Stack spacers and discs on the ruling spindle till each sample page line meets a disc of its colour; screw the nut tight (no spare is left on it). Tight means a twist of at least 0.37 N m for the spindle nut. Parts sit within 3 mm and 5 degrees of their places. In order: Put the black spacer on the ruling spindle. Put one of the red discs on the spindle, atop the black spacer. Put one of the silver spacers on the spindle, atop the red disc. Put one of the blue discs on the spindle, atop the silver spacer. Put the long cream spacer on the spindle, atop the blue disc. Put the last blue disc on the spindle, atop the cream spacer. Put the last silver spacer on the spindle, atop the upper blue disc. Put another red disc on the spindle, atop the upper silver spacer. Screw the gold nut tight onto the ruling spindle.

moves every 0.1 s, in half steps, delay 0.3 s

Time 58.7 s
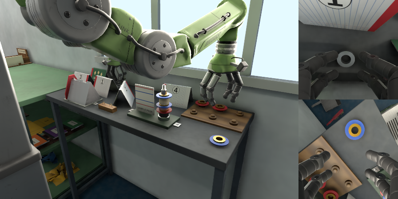C522 R562566402499600500404499474058t519463647i518537647m482538647r482463647e503519358 L450587540502600502419500559034t519525647i518475646m482475647r482525647e425515465

R518506488
hold
R499498498
R499498498500500500500
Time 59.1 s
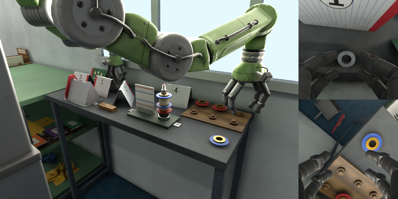C522 R575570395500600500400500491058t519463647i518537647m482538647r482463647e508520358 L450587540501600502419500559034t519525647i518475646m482475647r482525647e425516465

hold
R499500498
hold
L499498496
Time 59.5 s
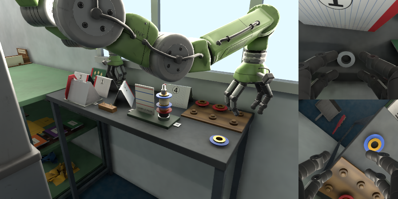C522 R575569395500600500400500491058t519463647i518537647m482538647r482463647e508520359 L450587540502600502419500559034t519525647i518475646m482475647r482525647e425516465

R497500499
L501498497
hold
hold
hold
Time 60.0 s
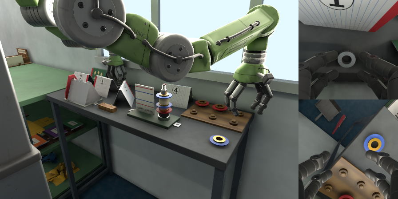C522 R575570396500600500400500491058t519463647i518537647m482538647r482463647e508520359 L450587540501600502419500559034t519525647i518475646m482475647r482525647e425516465

L503508498
R499498498 L506518498
L506526498499502498500
L504528499t500497500i500502500m500503500r500497500
L499524498t500491500i500508500m500508500r500491500
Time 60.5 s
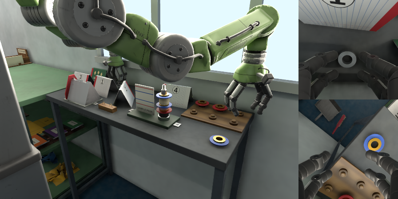C522 R575570396500600500400500491058t519463647i518537647m482538647r482463647e508520359 L451590540502600502419500559034t519525647i518475646m482475647r482525647e426515465

L499518498t500498499i500503499m500503499r500497499
Lt500495498i500508498m500507498r500492498
L499504496t500497500i500503500m500503500r500496500
Lt500498501m500503501
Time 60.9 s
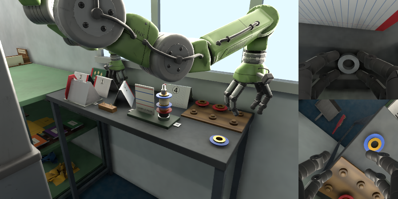C522 R575570396500600500400500491058t519463647i518537647m482538647r482463647e508520359 L451594540502600502420501560023t519519646i518480646m482480646r482520646e426514467

L499502496500500500500t500498501i500502501m500502501r500502501
Lt500501500i500499500m500501500r500499500
Lt500497499i500505499m500505498r500494498
Li500505498m500506497r500492497
